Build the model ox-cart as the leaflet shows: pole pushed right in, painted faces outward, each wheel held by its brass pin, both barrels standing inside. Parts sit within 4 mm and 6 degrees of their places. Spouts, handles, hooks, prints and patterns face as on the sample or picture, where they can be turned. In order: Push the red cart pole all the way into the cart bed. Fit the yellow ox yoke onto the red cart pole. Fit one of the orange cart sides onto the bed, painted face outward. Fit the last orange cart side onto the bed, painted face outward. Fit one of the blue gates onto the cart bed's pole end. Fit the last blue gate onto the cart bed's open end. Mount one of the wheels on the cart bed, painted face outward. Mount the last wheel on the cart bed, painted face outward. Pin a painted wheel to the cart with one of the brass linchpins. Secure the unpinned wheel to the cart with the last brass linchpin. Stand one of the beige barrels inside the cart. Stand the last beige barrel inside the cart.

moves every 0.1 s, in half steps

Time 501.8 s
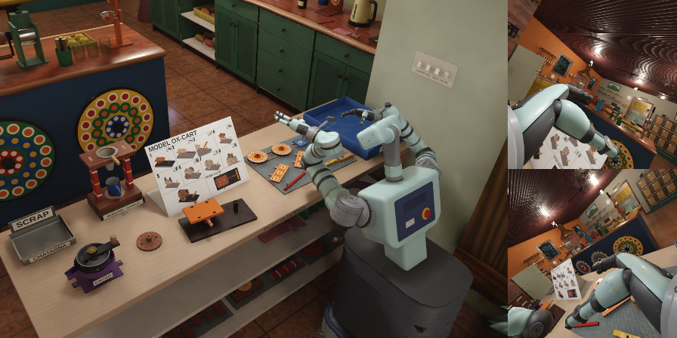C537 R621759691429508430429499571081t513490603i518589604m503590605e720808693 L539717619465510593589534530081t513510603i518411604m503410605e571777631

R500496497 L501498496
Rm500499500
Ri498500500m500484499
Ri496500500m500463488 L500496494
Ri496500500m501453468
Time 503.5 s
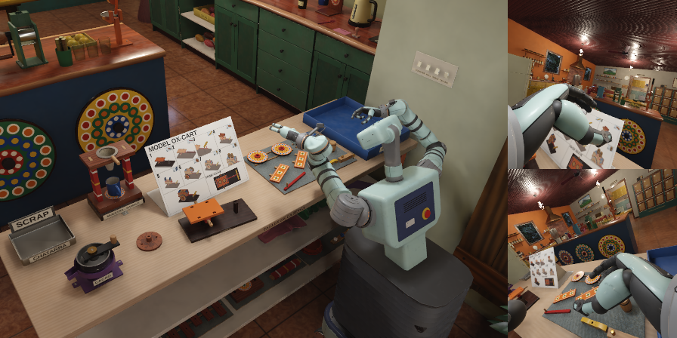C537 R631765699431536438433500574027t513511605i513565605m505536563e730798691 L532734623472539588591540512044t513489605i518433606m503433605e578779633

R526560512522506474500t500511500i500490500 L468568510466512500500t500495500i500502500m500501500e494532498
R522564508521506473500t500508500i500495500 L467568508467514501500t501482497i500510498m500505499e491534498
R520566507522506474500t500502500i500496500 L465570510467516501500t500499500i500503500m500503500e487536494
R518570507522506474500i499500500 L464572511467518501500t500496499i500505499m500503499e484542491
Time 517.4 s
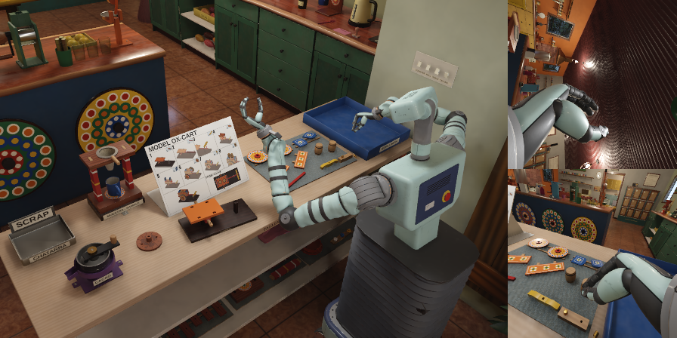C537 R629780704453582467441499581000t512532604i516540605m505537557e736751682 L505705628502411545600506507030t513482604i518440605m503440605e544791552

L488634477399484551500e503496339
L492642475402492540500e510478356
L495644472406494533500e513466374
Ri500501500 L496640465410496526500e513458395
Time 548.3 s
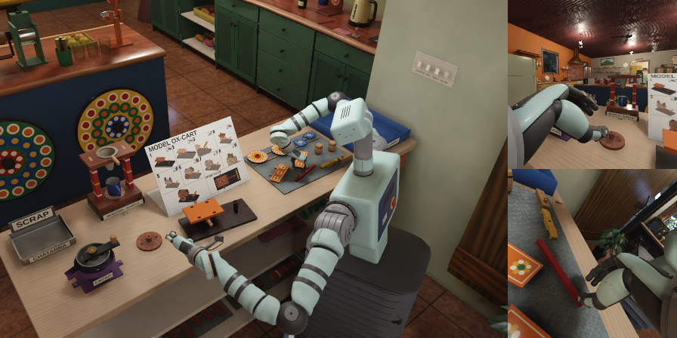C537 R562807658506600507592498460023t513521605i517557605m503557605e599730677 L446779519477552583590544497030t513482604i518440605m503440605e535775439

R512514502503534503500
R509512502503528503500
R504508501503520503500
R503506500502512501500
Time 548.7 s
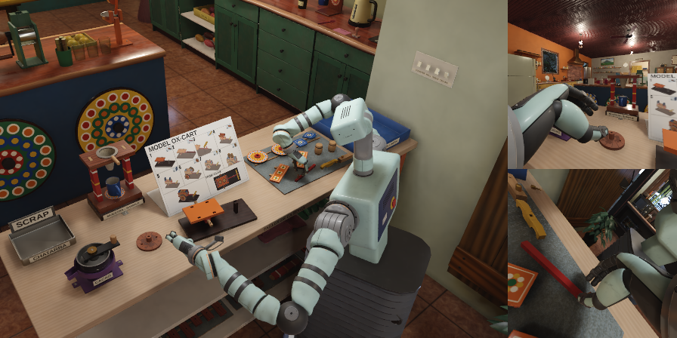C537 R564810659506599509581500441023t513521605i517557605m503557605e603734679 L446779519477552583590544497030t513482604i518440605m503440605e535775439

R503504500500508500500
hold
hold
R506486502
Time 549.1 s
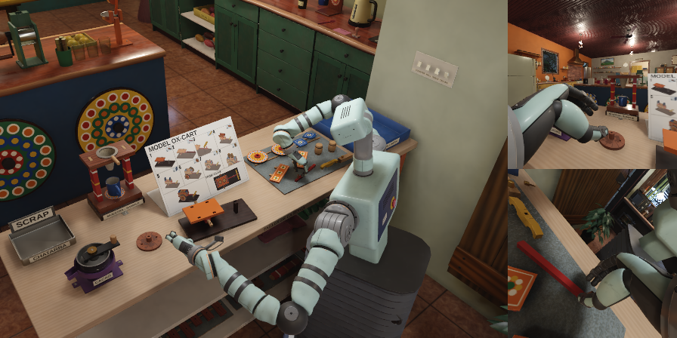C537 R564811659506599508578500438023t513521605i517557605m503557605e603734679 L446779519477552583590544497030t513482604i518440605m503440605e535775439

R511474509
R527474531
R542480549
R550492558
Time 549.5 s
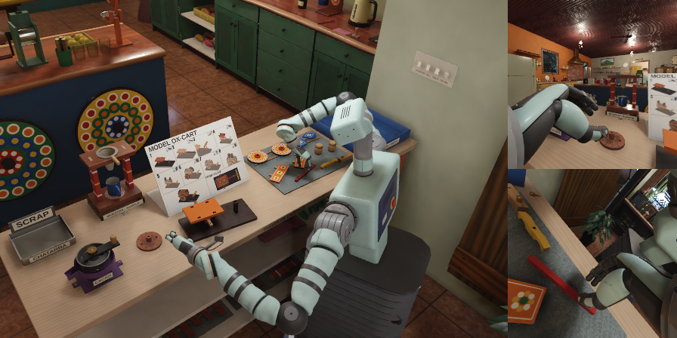C537 R569807665506599508578501438023t513521605i517557605m503557605e610731680 L446779519477551583590544497030t513482604i518440605m503440605e535775439

R549504560502500501500
R536514544
R520518525
R509514511
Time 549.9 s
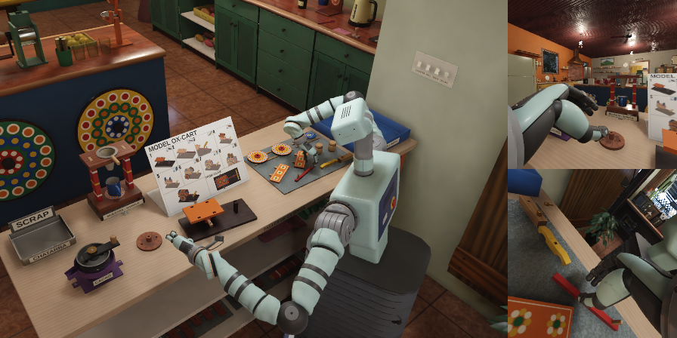C537 R576809675505600509578501438023t513521605i517557605m503557605e617731681 L446779519477552583590544497030t513482604i518440605m503440605e535775439

R504508501
R503504500
hold
hold
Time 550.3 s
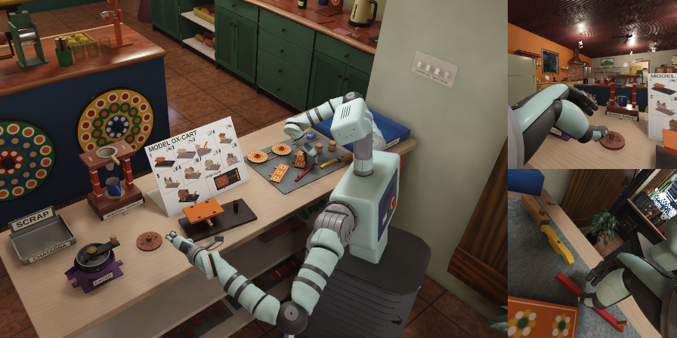C537 R577811676505599509578501438023t513521605i517557605m503557605e616731681 L446779519477552583590544497030t513482604i518440605m503440605e535775439

R501496498
hold
hold
R501498498
hold
R501498498
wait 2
R503508500
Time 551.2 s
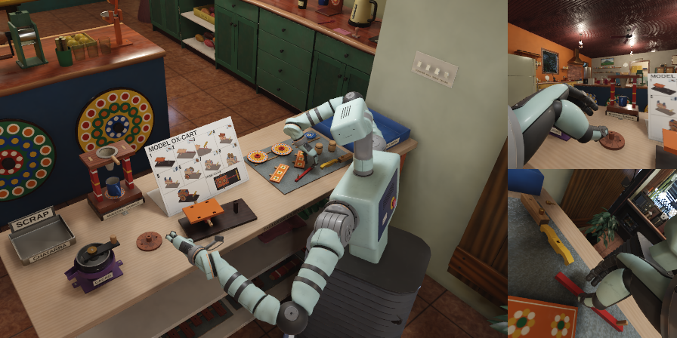C537 R577811675505599509578501438023t513521605i517557605m503557605e616731681 L446779519477552583590544497030t513482604i518440605m503440605e535775439

R504520501498502499500
R503526503
R503528503
R503520500
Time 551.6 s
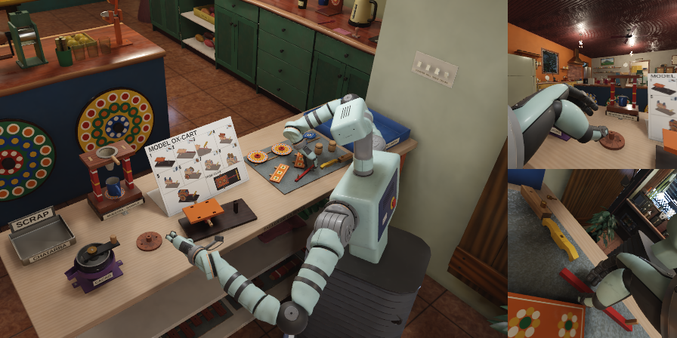C537 R577817676506599508578500437023t513521605i517557605m503557605e615735681 L446779519477552583590544497030t513482604i518440605m503440605e535775439

R503512500
hold
hold
Rt500504500i500498500m500499501
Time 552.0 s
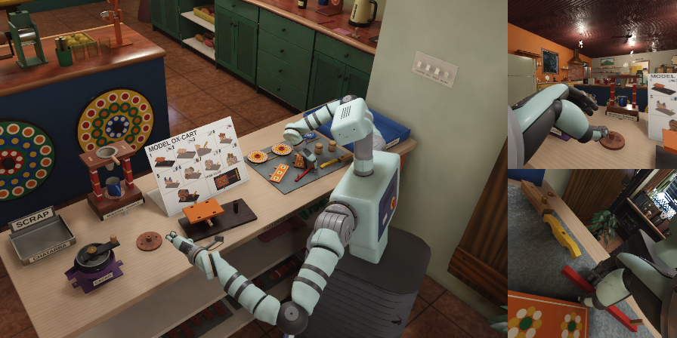C537 R577819676506599508578500437023t513521605i517557605m503557604e614736681 L446779519477552583590544497030t513482604i518440605m503440605e535775439

Rt500506500i500496500m500496501
hold
Rt500505500i500496500m500495500
Rt500505500i500496500m500494500
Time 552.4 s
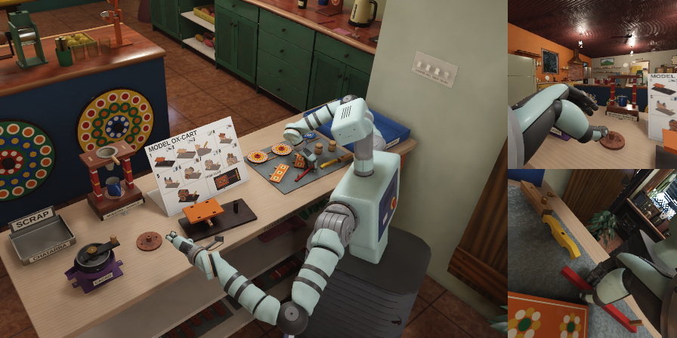C537 R577818675506599508578500437014t513527605i517553605m503555606e614736681 L446779519477551583590544497030t513482604i518440605m503440605e535775439

Rt500505500i500496501
Rt500505500i500496500m500494499
Rt500500499i500501500m500493499
Ri500501499m500494499
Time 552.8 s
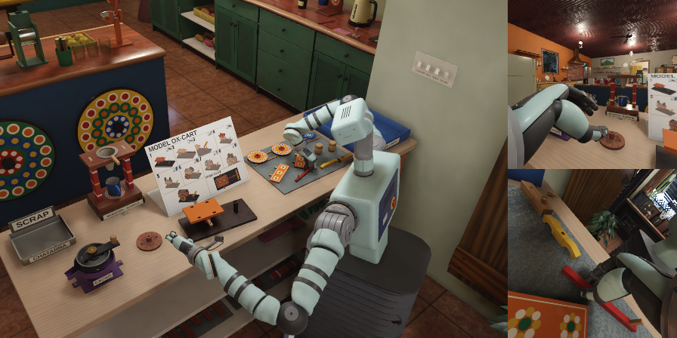C537 R577818675506599508578500437009t513530605i517551606m503552606e614736681 L446779519477552583590544497030t513482604i518440605m503440605e535775439

Rt500503499i500497499m500499499
Rt500508499i500493499m500498499
Rt500510498i500493499
R502498501m500497499
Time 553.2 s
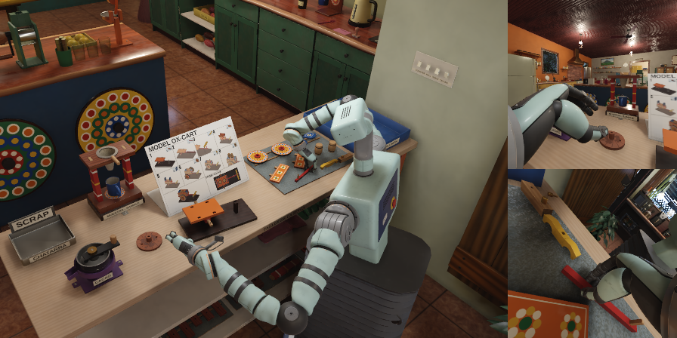C537 R577818675506599508578500437007t513531605i518550606m503552605e614736681 L446779519477552583590544497030t513482604i518440605m503440605e535775439

R502490501
R502478501
R503468500t501508497
R504468498
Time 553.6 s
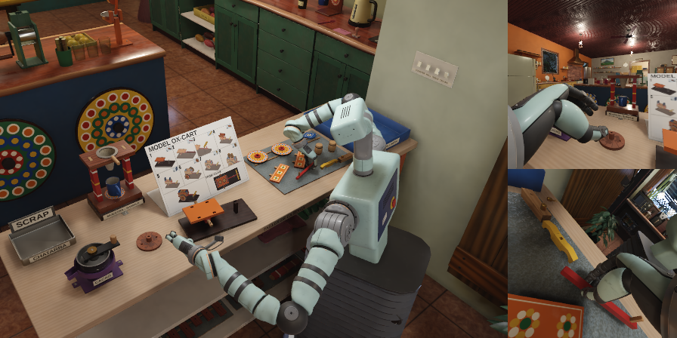C537 R577814676506599508578500437007t512531605i518550606m503551605e615733681 L446779519477552583590544497030t513482604i518440605m503440605e535775439

R503476500
R500486500
R501494498
hold
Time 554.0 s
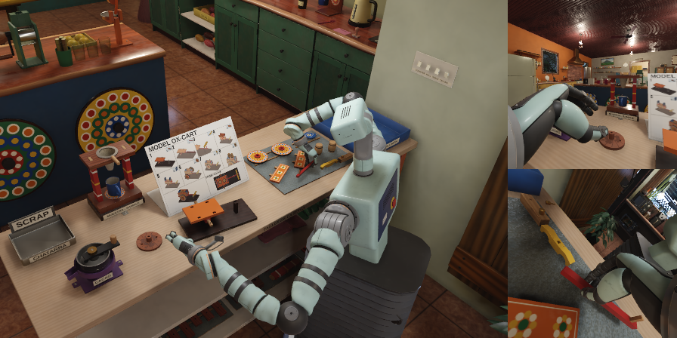C537 R577812676506599508578500437007t513531604i518550606m503551605e616732681 L446779519477552583590544497030t513482604i518440605m503440605e535775439

hold
hold
R503482500t502507498i499493497
R502466501
R501458498
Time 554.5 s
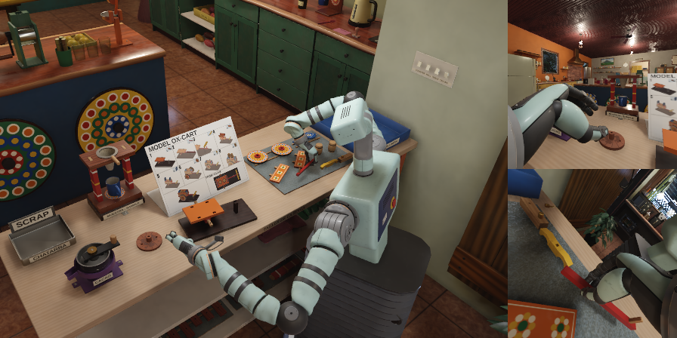C537 R577808676506599508578500437007t513531605i517550605m503551605e617730681 L446779519477552583590544497030t513482604i518440605m503440605e535775439

R501458498
R503468500
R503482500
hold
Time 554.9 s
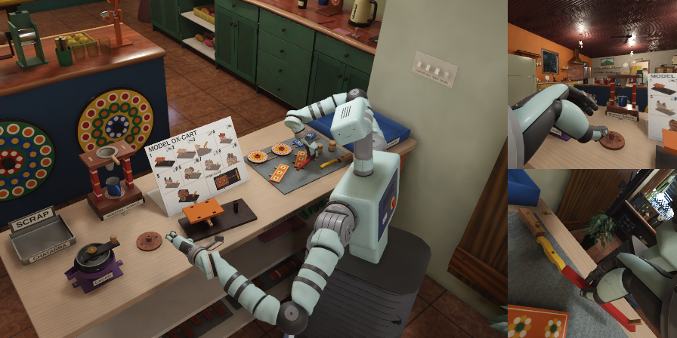C537 R577802676506599508578500437007t513530605i517550605m503551605e619727680 L446779519477552583590544497030t513482604i518440605m503440605e535775439

hold
hold
hold
B499501500
B495507500
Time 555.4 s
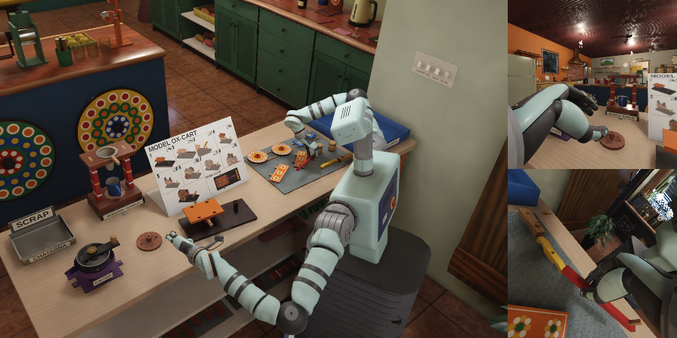C537 R577802675506599508578500437007t513530605i517550605m503551605e619727680 L446779519477552583590544497030t513482604i518440605m503440605e535775439

R501496498 B486517501
R501492493503500500500 B477528501
B470537501
B466542502
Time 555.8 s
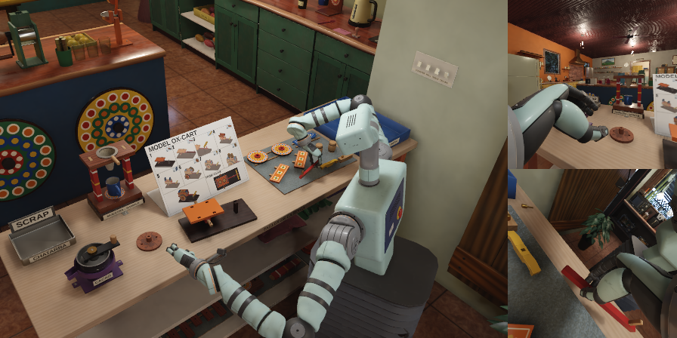C537 R580801658506599509578501438007t513530605i517550605m503551605e622727666 L449778501477552583590544498030t513482604i518440605m503440605e538775424

B466542502
B469538501
B475530501
B484520501
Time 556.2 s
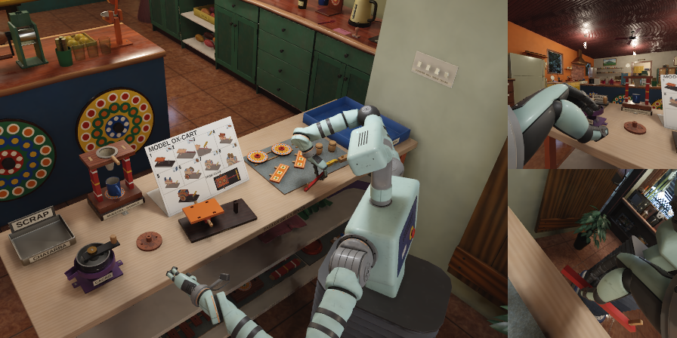C537 R582801637506599510578501438007t513530605i517550605m503551605e624727644 L452779479477551583590544498030t513482604i518440605m503440605e542775402

B494508501
hold
hold
hold
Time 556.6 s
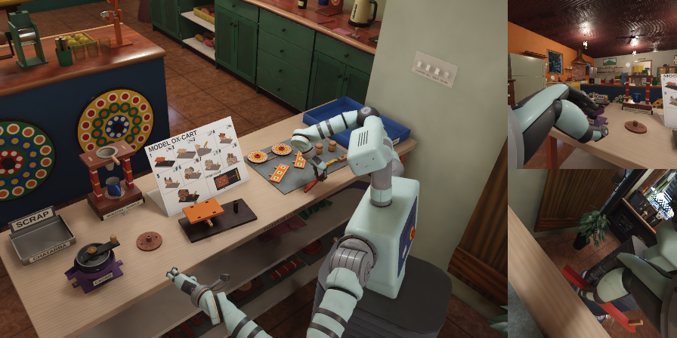C537 R582802638507599509578500438007t513530605i517550605m503551605e624728642 L452779480477552582590544498030t513482604i518440605m503440605e542775400

hold
hold
hold
Rt500508498m500499500
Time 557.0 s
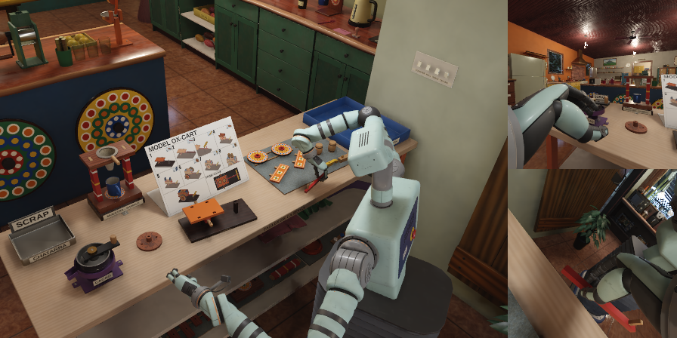C537 R582801637506599509578501438007t513530605i517550605m503551605e624727642 L452779479476551582590544498030t513482604i518440605m503440605e543775400

hold
hold
R501488498500494500500 L503496515498504499500t500497500i500502500m500503500
R498478496500486500500 L503496534497506495500t500495500i500504500m500505500
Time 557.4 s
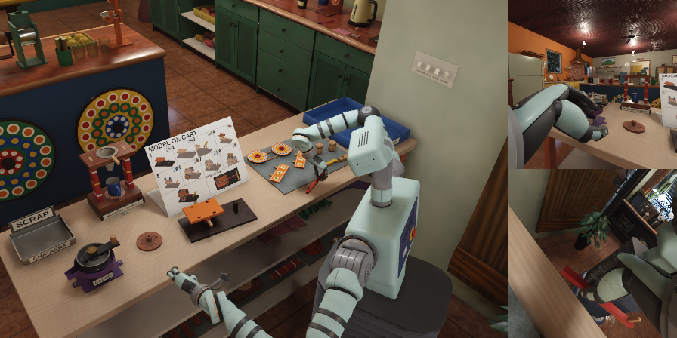C537 R582800637506599509581501441007t512530605i517550605m503551606e624727642 L452779482479552582590543496028t513481604i518440605m504441605e542775400

R488472492498476499500 L502494559495510490500
R478468489498468496500 L502494584493514489500t500498500i500501500m500501500
R469470487500464497500 L502494596492516488500t500494499i500503499m500502499
R465474483498464499500 L502494599492518488500t501500500i500500501m500501500
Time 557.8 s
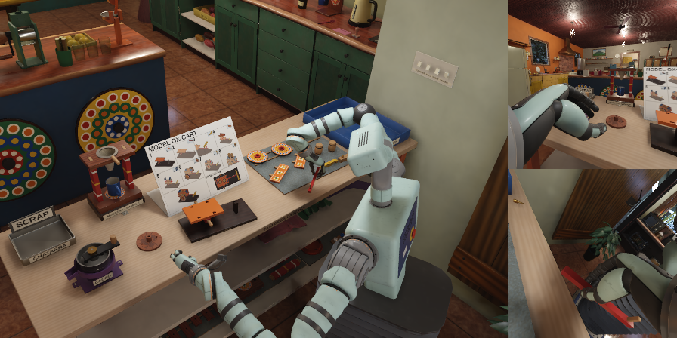C537 R577795635506599510591499459007t512530605i517550605m503551606e618723640 L453779498490557581592535486021t513477604i518443605m504444605e530774408

R462478480497464497500 L503494598492518488500t500497500i500502500m500502500
R460482482500464497500 L503494598492516488500t500502501i500500501m500500501
R460484482500464497500 L505494599492516488500i500501500m500499500
R460486479497464497500 L504494600492518488500m500499500
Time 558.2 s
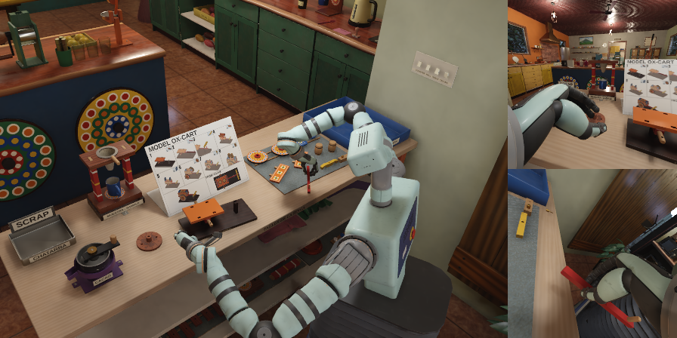C537 R567791630505599510599496490007t512530605i517550605m503551606e607720637 L453778522508563577593524471020t513477605i518444606m504445605e517774422

R459488478498464499500 L504496600492518488500
R459490481498464499500t502508497i500494498m500498499 L504498600493516489500
R459490481498464499500 L504498600493516489500
R459490481498462499500 L504500600491516489500
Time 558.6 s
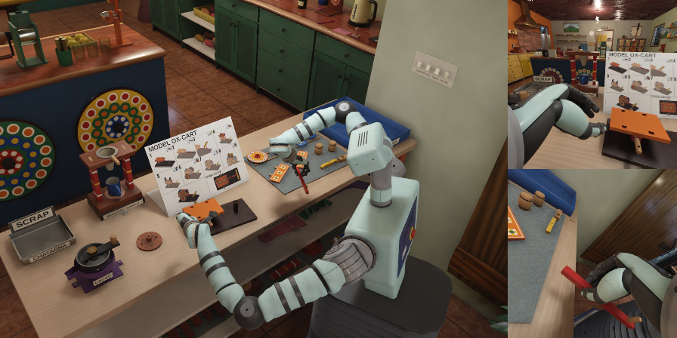C537 R557789626504599510598494518007t512530605i517550605m503551605e597717631 L454779545524566572590514458020t513477605i518445605m504444605e506773441

R460490479498464499500 L505504599492514491500
R459492481498464499500 L505508599493514489500
R459492481498464499500 L505518596493514489500
R459492478498464499500 L504528588494512492500
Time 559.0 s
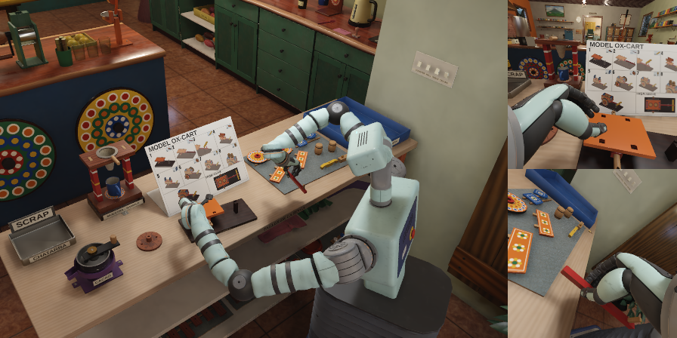C537 R547788621503599510589493545007t513530604i517550605m503551605e588714625 L455783566537567565585504447020t513477605i518445605m504444605e501771463

R457492479498464499500 L505532562497508495500
R457492479498464499500 L504532535498506496500
R459492478500464497500 L504522514
R459494478498462499500 L503512503498500499500
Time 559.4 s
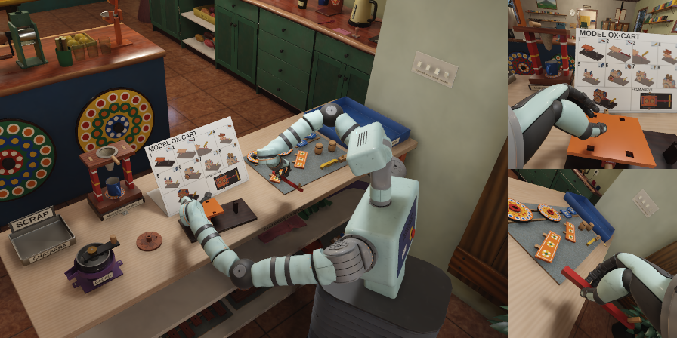C537 R538787618503599510575491565007t513530604i517550605m503551605e581712618 L455789573541567562583501444020t513477605i518445605m504444605e502772475

R459494478498462499500 L501512498
R457494479498464499500 L503516500
R454494479498464499500 L503522500
R454496479498464499500 L503524500
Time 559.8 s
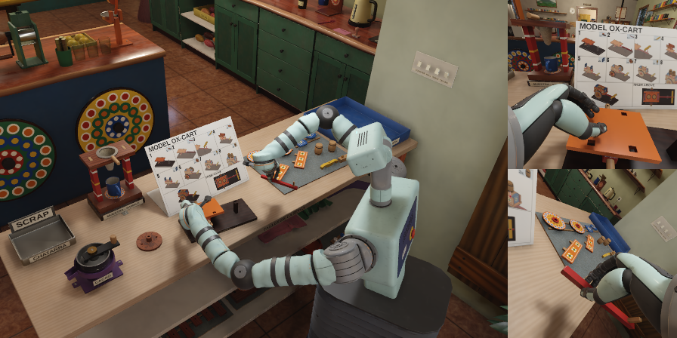C537 R526786612502600509550491586007t513530604i517550605m503551605e576711612 L455794573542567562583500444020t513477605i518445605m504444605e503773476

R456496478498464499500 L503522500
R456496478498464499500 L504520498
R454496479498464499500t502508498 L504514498
R453498478498462499500 L504510498
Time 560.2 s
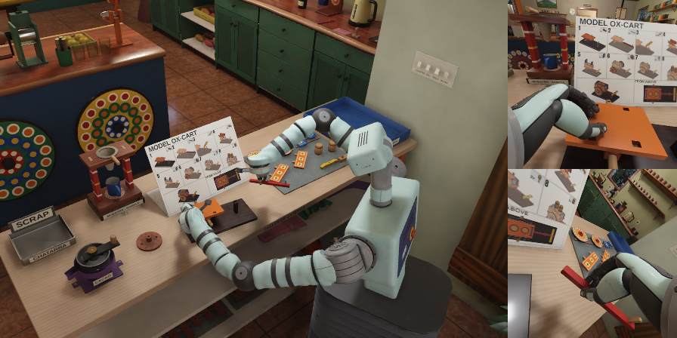C537 R516786607502600509524491597007t513530605i517550605m503551605e572712607 L455797573541566562583501444020t513477605i518445605m504444605e504776476

R453498478498462499500 L503510500
R450500478498464499500 Lm499500501
R449502477497464497500
R449502477497464497500
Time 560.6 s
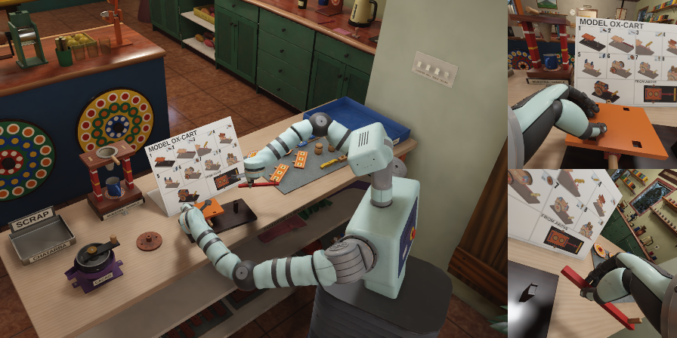C537 R504787602502600507496493600007t513530605i517550605m503551605e568714603 L455797573541566562583501444020t513477605i518445605m504445604e504776477

R449506477498464499500
R447510476498464499500 Lm498499502
R447516476498462499500
R453522478497464500500
